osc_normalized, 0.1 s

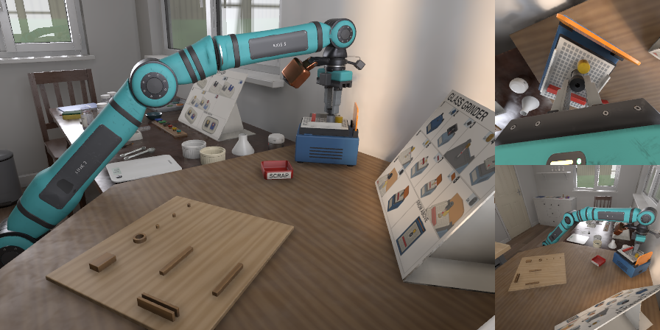R 894 454 165, 0 0 -100, 65 -76 0, 26. Base. Camera 884 -707 414, -21 91 -36, 98 22 0

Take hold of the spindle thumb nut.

[0.003, -0.001, -0.001, 0.003, -0.004, -0.007, 1.00, 0.000, 0.000, 0.000]
